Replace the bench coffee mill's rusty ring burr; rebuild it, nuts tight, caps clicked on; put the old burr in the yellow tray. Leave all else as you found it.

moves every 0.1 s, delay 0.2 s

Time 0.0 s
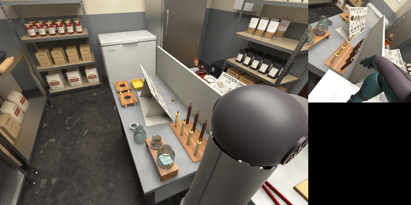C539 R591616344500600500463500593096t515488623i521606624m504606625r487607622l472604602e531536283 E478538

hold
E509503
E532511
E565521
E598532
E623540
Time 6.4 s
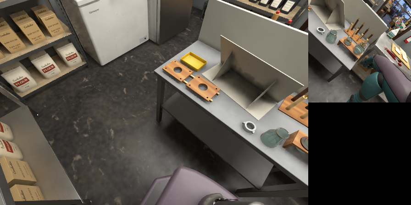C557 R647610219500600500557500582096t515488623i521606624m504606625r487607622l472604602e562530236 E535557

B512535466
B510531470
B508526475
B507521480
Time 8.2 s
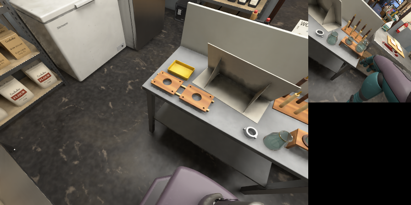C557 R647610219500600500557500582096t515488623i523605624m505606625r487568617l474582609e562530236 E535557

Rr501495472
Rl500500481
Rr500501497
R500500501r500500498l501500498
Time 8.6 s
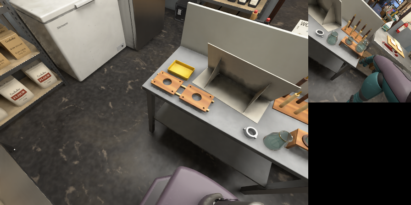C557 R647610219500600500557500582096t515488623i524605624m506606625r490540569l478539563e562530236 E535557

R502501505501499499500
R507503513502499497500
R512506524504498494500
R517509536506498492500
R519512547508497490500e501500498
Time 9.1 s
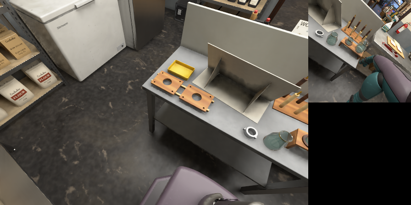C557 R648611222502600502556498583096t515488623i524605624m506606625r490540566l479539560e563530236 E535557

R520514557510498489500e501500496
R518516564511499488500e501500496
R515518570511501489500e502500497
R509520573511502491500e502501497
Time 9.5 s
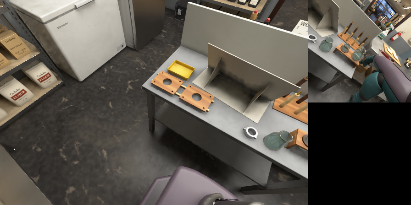C557 R655615239513599511553484583096t515488623i524605624m506606625r490540566l479539560e563530235 E535557

R502523574510504493500e503501497
R492527571508506496500e503501497
R482531568506508500500e503500497
R474532565503509503500e502500498
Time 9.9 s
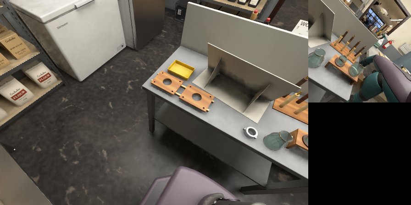C557 R659621261522595522552470580096t515488623i524605624m506606625r490540566l479539560e564530235 E535557

R467532562500510505500e501500499
R458533557496509508500e500500501
R448534549493508511500e500500501
R440535540490506514500e500500502
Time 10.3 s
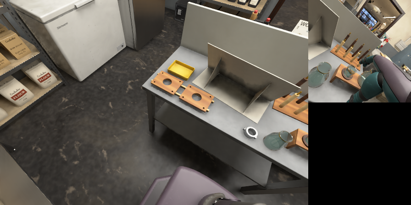C557 R650633286522595523562468572096t515488623i524605624m506606625r490540566l479539560e565530234 E535557

R439529530488503513500e497500502
R446518525487500509500
R457504523486497504500
R466495522487495500500e486498503
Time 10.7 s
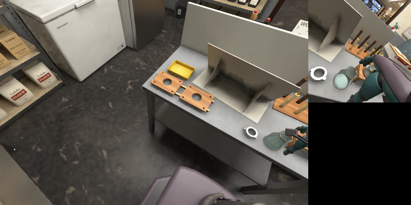C557 R630644299509599511570486570096t515488623i524605624m506606625r490540566l479539560e564530235 E535557

R473491518489494499500e486498502
R478491514492494499500e487498503
R485494509495496500500
R492497504
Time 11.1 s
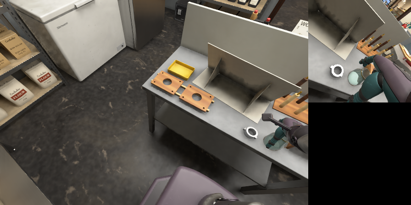C557 R619643305508600496566497575096t515488623i524605624m506606625r490540566l479539560e559529235 E535557

hold
hold
hold
R502508504t500503501i500496501m500496500
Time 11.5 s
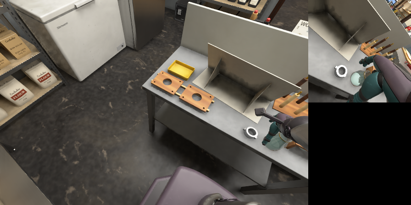C557 R616642307508599493564500577096t515488623i524605624m506606625r490540566l479539560e558529236 E535557

R503517509t500512501i500485501m500488500
R505525512m500488500
R505528514t500511500i500494500m500489500
R505529514t500515501i499495501m500493500r500500499l500500499
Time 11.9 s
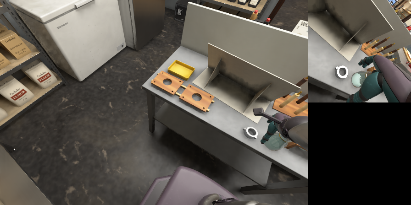C557 R617646309508599493564500577082t515498625i524592626m506596625r490540566l479539560e563530240 E535557

R504532515t500503500i500499500m500497500r501500500
R505537517500499500500r501500500
R506538519r500500501
R506532518r499500500
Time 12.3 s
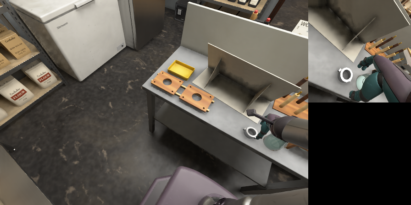C557 R618658314508599492564501577070t515505625i524590626m506591625r491540566l479539559e574534250 E535557

R504522513
R502511506501500499500
hold
R500501500
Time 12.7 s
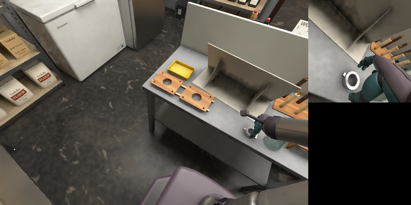C557 R620667319508599493563501577072t515503624i524590626m506591625r490540566l479539559e586540255 E535557

hold
hold
R500506499t500505500i500496500m500495500
R500512498
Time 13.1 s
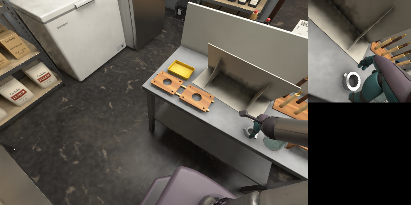C557 R620667319508599493563500577072t515503624i524590626m506591625r490540566l479539559e587540255 E535557

R501517498t500505500i500496500m500495500
R501516498t500505500i500496500m500495500
R500511499t500505500i500496500m500495500
Rt500505500i500495500m500495500
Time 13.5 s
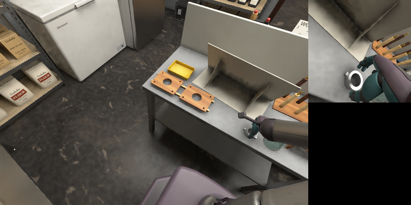C557 R620672319508599493563500577062t515508624i524586626m506585625r490540566l479539559e593544256 E535557

Rt500504500i500495500m500495500
Rt500504500i500495500m500495500
Rt500504500i500495500m500495500
Rt500499500i500495500m501500500
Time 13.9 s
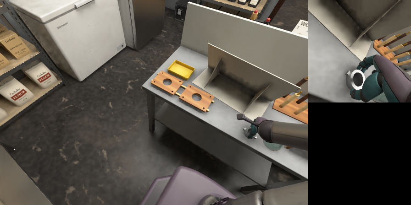C557 R620674319508599493563500577051t515513624i524579626m506579625r490540566l479539559e595545256 E535557

Rt500501500i500499500m500499500
Rt500513498i499495499m500494498r500500498l500501499
Rt501526495i499490498m500488497r500500497l501500498
Rt502533492i499485497m500485495l501500497
Rr500500497l501501497
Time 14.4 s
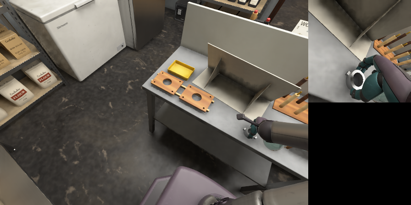C557 R620674319508599493563500577048t515515624i524577625m506577625r490540565l478539559e595545256 E535557

Rt503532492i498483497m499483495r500500497l501501497
hold
Rr500500497l500500498
Rm500484496l500500498
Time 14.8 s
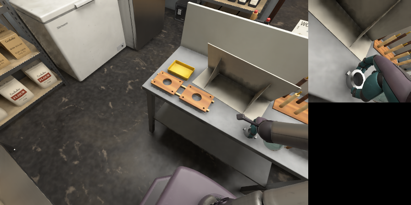C557 R620674319508599493563500577046t515516624i524577625m506577625r490540561l479540555e595545256 E535557

hold
Rr500501497l500501498
hold
R499499498
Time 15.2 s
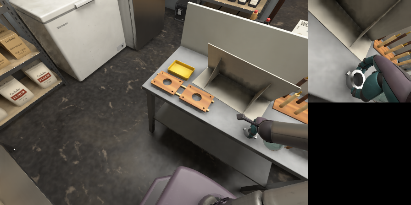C557 R620674319508599493563500577046t515516624i524576625m506576625r490540559l479540553e595545256 E535557

hold
Rr500502499l500501499
hold
hold
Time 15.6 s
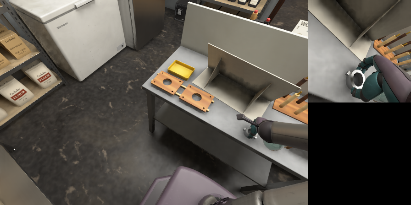C557 R620674319508599493563500577046t515516624i524576625m506576625r490542556l478542551e595545256 E535557

R500486499
R500473499
R500462499
R499458498
R499457497
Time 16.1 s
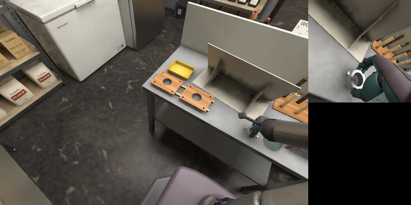C557 R620667318508599493563500577046t515516624i524576625m506576625r490543556l478542551e587540254 E535557

R500458495e455481485
R501460492501499500500e470486474
R501462489e481490466
R501462486500498501500e482491463
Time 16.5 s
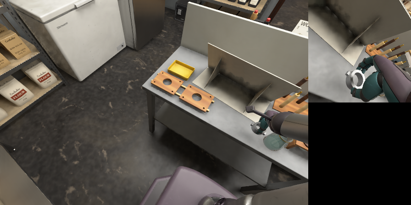C557 R620654318508599493563500577046t515516624i524576625m506576625r490543556l478542551e574534252 E535557

R500461482499497501500e477492463
R500459480499496501500e468493467
R500458479e460494476
R500459480500496500500e452495488
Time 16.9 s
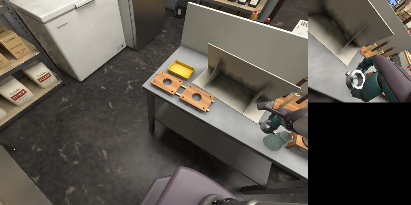C557 R621641313508599494562500579046t515516624i524576625m506576625r490543556l478542551e567531240 E535557

R500461481500496500500e446497502
R500460480500496501500e441500513
R500451478500496501500
R501442474501495501500
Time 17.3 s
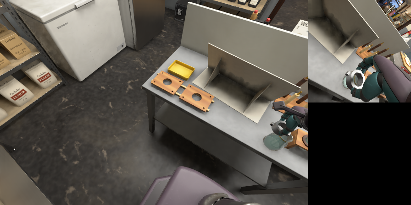C557 R621626305509599493558501581046t515516624i524576625m506576625r490543556l478542551e546529235 E535557

R502437471501495500500
R502435470501495500500
R502436469500495500500e471508508
R502441470500495501500e481506507
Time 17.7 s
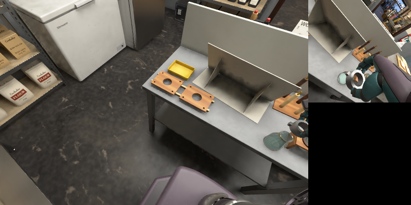C557 R622607296509599494554500584046t515516624i524576625m506576625r490543556l478542551e528531239 E535557

R502452474
R502465481500498501500
R502480488
hold
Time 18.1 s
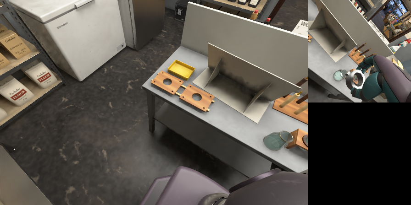C557 R623589288509599495550500587046t515516624i524576625m506576625r490543556l478542551e523533241 E535557

hold
hold
hold
hold
hold
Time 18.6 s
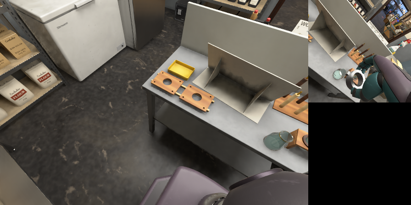C557 R623587287509599495550500587046t515516624i524576625m506576625r490543556l478542551e523533241 E535557

hold
R501500499
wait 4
B500501499
B498504497
B497509493
B496513490
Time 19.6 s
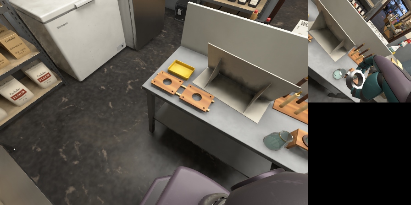C557 R623588287509599495550500587046t515516624i524576625m506576625r490543556l478542551e522533241 E535557

B495517488
B493520485
B492524482
B491527479
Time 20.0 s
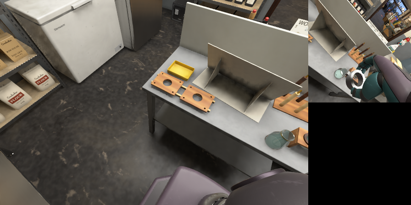C557 R623588287509599495550500587046t515516624i524576625m506576625r490543556l478542551e522533242 E535557

B490531476
B488534473
B487538471
B487541469
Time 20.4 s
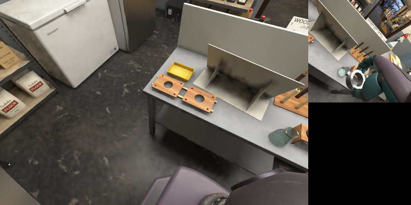C557 R623588287509599495550500587046t515516624i524576625m506576625r490543556l478542551e521533242 E535557

B486544466
B485547464
B484550462
B484553460
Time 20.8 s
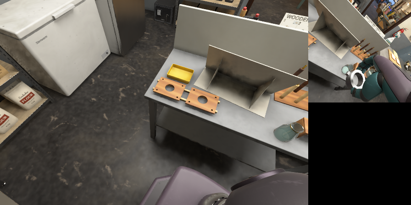C557 R623588287509599495550500587046t515516624i524576625m506576625r490543556l478542551e520533242 E535557

B483556457
Rt504533491 B482558455
B481560454
R500499500 B481563453
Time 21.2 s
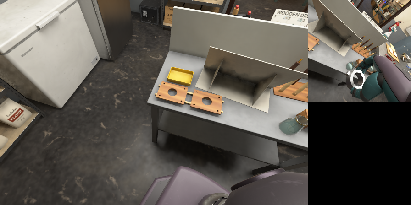C557 R623588287509599495550500587046t515516624i524576625m506576625r490543556l478542551e520533242 E535557

B481565451
B480566449
B480567448
B479569448
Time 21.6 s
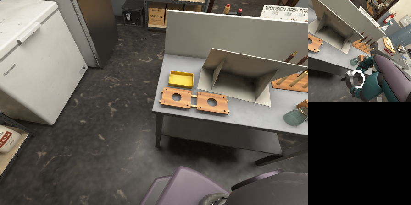C557 R623587287509599495550500587045t516516624i524576625m506576625r490543556l478542551e520533243 E535557

B479570447
B479571446
B479572445
B478572445
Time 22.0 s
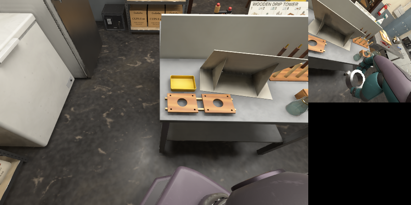C557 R623587287509599495550500587045t516516624i524576625m506576625r490543556l478542551e520533243 E535557

B478572445
Rt502532491 B478573445
B479573445
B479572445
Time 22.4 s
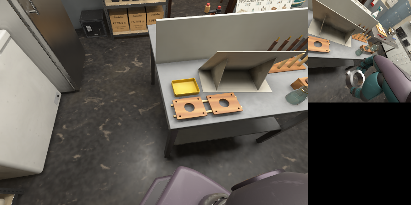C557 R623587287509599495550500587045t516516624i524576625m506576625r490543556l478542551e519533243 E535557

B479571445
B479571446
B479570447
B479569448
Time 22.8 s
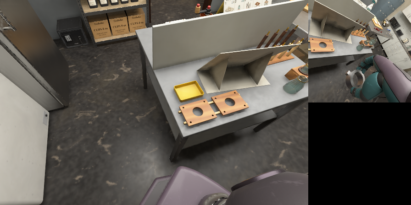C557 R623587287509599495550500587045t516516624i524577626m506576625r490543556l478542551e520533243 E535557

B479567448
Rt501532491m501485495 B480566449
B481564451
B481562453
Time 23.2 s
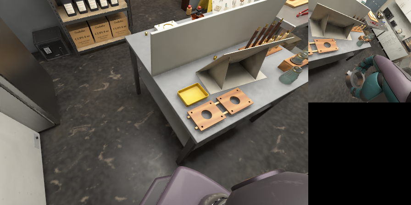C557 R623587287509599495550500587045t516516624i524577626m506576625r490543556l478542551e520532243 E535557

B481560455
B482557456
B483555458
B484552460
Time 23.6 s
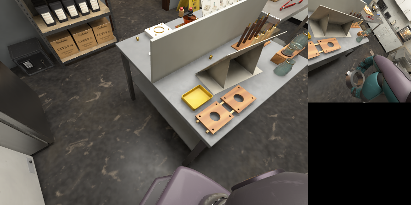C557 R623587287509599495550500587045t515516624i524576626m507577625r490543556l478542551e523532241 E535557

B485550462
B485547464
B486544467
B487540469
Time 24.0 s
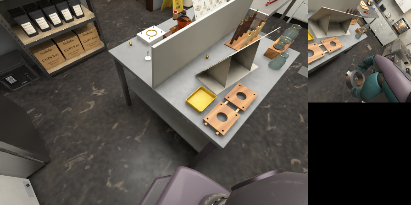C557 R623587287509599495550500587045t515516624i524576626m507577625r490543556l478542551e521532242 E535557

B488537471
B489533474
B490530477
Rt504532491 B491527480
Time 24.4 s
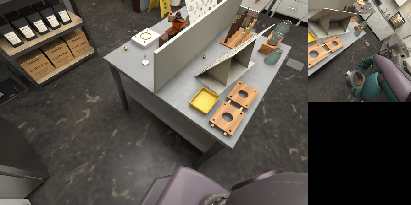C557 R623587287509599495550500587045t515516624i524576626m507577625r490543556l478542551e522532242 E535557

B492523483
B494519485
B495515488
B496511491
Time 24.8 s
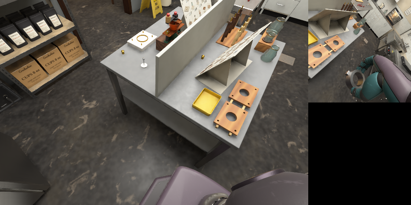C557 R623587287509599495550500587045t515516624i524577626m507577625r490543556l478542551e523532241 E535557

B497508494
hold
B499502499
B499504499
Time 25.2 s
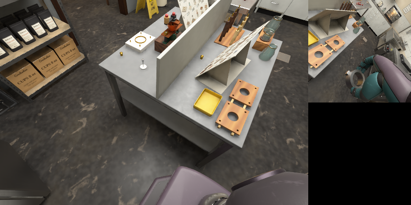C557 R623587287509599495550500587045t516516624i524577626m507577625r490543556l478542551e523532241 E535557

B498508497
B497512495
B496516494
B495520493
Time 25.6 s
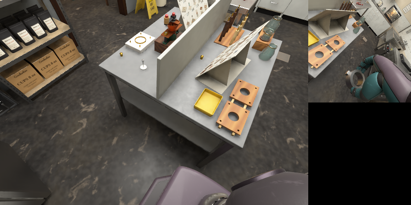C557 R623588287509599495550500587045t516516624i524577626m507577625r490543556l478542551e523533241 E535557

B494523491
B493527489
B492531488
B491534487
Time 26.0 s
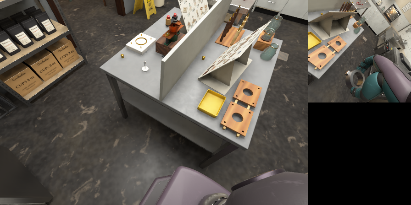C557 R623588287509599495550500587045t516516624i524577626m507577625r490543556l478542551e521533242 E535557

B490537486
B489541485
B488545483
B488548482
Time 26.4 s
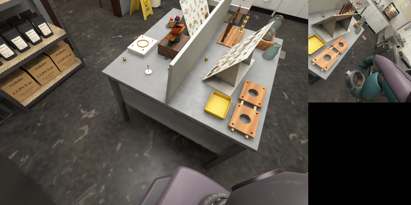C557 R623588287509599495550500587045t516516624i524577626m507577625r490543556l478542551e521533242 E535557

B488550481
B487553480
B486556479
B485559478
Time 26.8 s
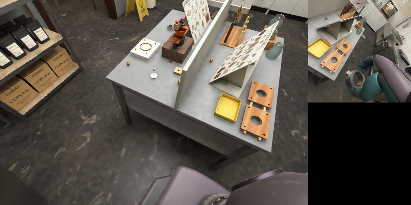C557 R623588287509599495550500587045t516516624i524577626m507577625r490543556l478542551e523533241 E535557

B485561477
B484563476
B484565475
B484566474
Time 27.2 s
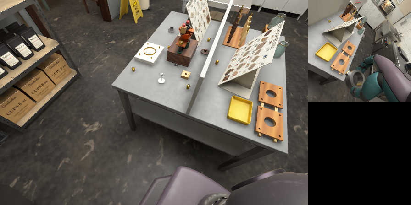C557 R623588287509599495550500587045t516516624i524577626m507577625r490543556l478542551e520533243 E535557

B483568474
B483570474
B483571473
B482572473
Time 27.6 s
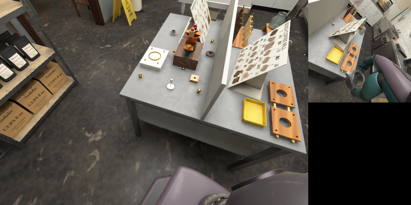C557 R623588287509599495550500587045t516516624i524577626m507577625r490543556l478542551e523533241 E535557

B482572473
B482573472
B482574472
B482574472
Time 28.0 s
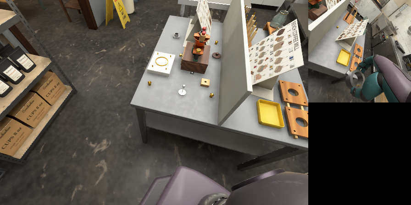C557 R623587287509599495550500587045t516516624i524577626m507577625r490543556l478542551e519533243 E535557

B482573472
B482573472
B482573473
B483572473
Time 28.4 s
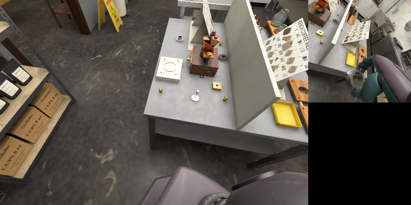C557 R623587287509599495550500587045t516516624i524577626m507577625r490543556l478542551e519532243 E535557

B483571473
B483570473
B483569474
B483567475
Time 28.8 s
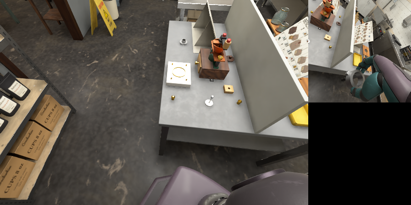C557 R623588287509599495550500587045t516516624i524577626m507577625r490543556l478542551e520533243 E535557

B484566475
B484564476
B485561477
B485559478
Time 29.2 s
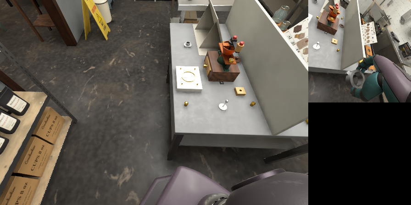C557 R623587287509599495550500587045t516516624i524577626m507577625r490543556l478542551e520533243 E535557

B486557478
B486554479
B487551480
B488548482
